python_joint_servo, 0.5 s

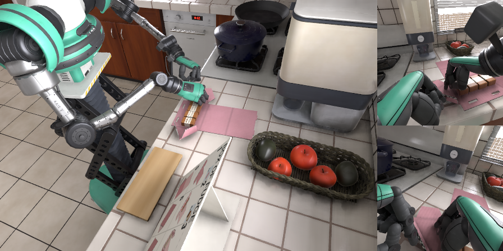R joints 12 13 -45 105 -10 -58 67, 457 49 20, 20 41 -89, 98 -13 16, 0, tips 21 44 80, 17 47 124, 6 44 74, -10 40 66, -22 39 60. L joints 5 55 -38 119 35 -23 50, 408 93 40, 10 -59 -80, -96 16 -24, 0, tips 21 -44 80, 17 -46 124, 6 -44 75, -10 -40 66, -23 -39 60. Torso joints 389. Base. Camera 585 -765 723, -16 67 -72, 99 15 -8
right.servo_j([0.210, 0.226, -0.783, 1.830, -0.167, -1.018, 1.172])
right.gripper.move(0.000)
right.move_thumb(0.021, 0.044, 0.080)
right.move_index(0.017, 0.047, 0.124)
right.move_middle(0.006, 0.044, 0.074)
right.move_ring(-0.010, 0.040, 0.066)
right.move_little(-0.022, 0.039, 0.060)
left.servo_j([0.079, 0.956, -0.655, 2.071, 0.607, -0.410, 0.868])
left.gripper.move(0.000)
left.move_thumb(0.021, -0.044, 0.080)
left.move_index(0.017, -0.046, 0.124)
left.move_middle(0.006, -0.044, 0.075)
left.move_ring(-0.010, -0.040, 0.066)
left.move_little(-0.023, -0.039, 0.060)
torso.move(0.389)
base.move(0.000, 0.000, 0.000)

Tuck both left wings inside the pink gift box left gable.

right.servo_j([0.207, 0.222, -0.786, 1.805, -0.171, -1.004, 1.174])
right.move_thumb(0.021, 0.045, 0.080)
right.move_index(0.017, 0.048, 0.124)
left.servo_j([0.171, 0.882, -0.710, 1.988, 0.635, -0.430, 0.825])
left.move_index(0.017, -0.049, 0.125)
left.move_middle(0.006, -0.043, 0.075)
